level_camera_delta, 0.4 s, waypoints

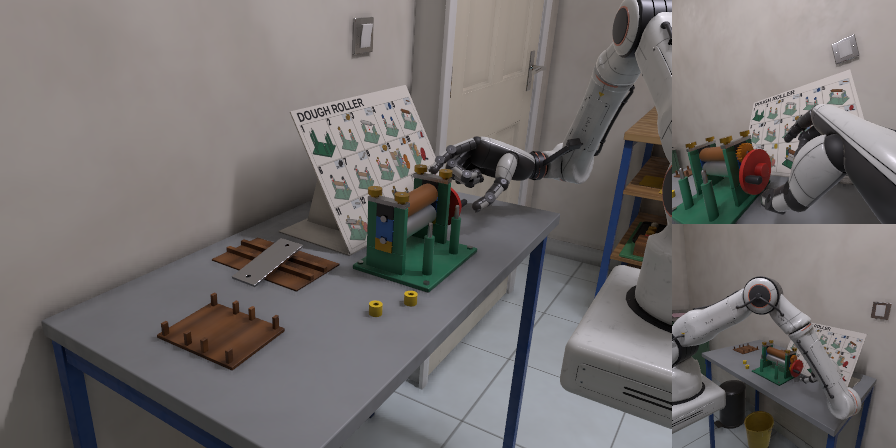R 263 401 1205, -71 42 -56, -70 -51 51, 68, tips 21 6 177, 21 127 178, 9 62 105, -14 57 93, -30 55 84. Base. Camera 496, 0 38 93, 100 -1 0

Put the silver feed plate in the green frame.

R500500500500500500541t500482499i509520499m499546568r500500499l500500500 B500500500
